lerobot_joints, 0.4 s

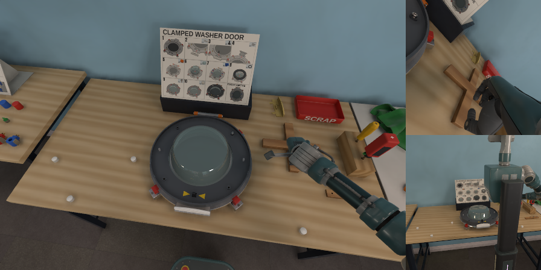R joints 27 49 -55 91 10 -53 52, 551 -291 899, 5 -24 -97, 100 -3 6, 10, tips 17 29 106, 18 64 108, 6 43 74, -10 41 66, -21 39 59. Torso joints 893. Base. Camera 125 4 1604, 56 8 -82, 13 -99 0
{"j1.pos": 26.7, "j2.pos": 49.2, "j3.pos": -54.5, "j4.pos": 90.7, "j5.pos": 10.2, "j6.pos": -53.1, "j7.pos": 51.8, "grip.pos": 10, "thumb_x.pos": 17.5, "thumb_y.pos": 29.2, "thumb_z.pos": 106.3, "index_x.pos": 17.5, "index_y.pos": 64.4, "index_z.pos": 108.2, "middle_x.pos": 6.3, "middle_y.pos": 43.1, "middle_z.pos": 73.8, "ring_x.pos": -9.7, "ring_y.pos": 40.7, "ring_z.pos": 65.6, "little_x.pos": -21.4, "little_y.pos": 39.4, "little_z.pos": 59.4, "t1.pos": 893.3, "forward.pos": 0.0, "left.pos": 0.0, "turn_left.pos": 0.0}

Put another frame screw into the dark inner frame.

{"j1.pos": 18.4, "j2.pos": 53.9, "j3.pos": -47.7, "j4.pos": 87.8, "j5.pos": 6.9, "j6.pos": -57.6, "j7.pos": 66.9, "grip.pos": 10, "thumb_x.pos": 17.6, "thumb_y.pos": 28.5, "thumb_z.pos": 106.2, "index_x.pos": 17.5, "index_y.pos": 64.2, "index_z.pos": 108.1, "middle_x.pos": 6.2, "middle_y.pos": 43.3, "middle_z.pos": 73.7, "ring_x.pos": -9.7, "ring_y.pos": 40.7, "ring_z.pos": 65.6, "little_x.pos": -21.2, "little_y.pos": 39.4, "little_z.pos": 59.5, "t1.pos": 893.4, "forward.pos": -0.1, "left.pos": -0.1, "turn_left.pos": 0.0}
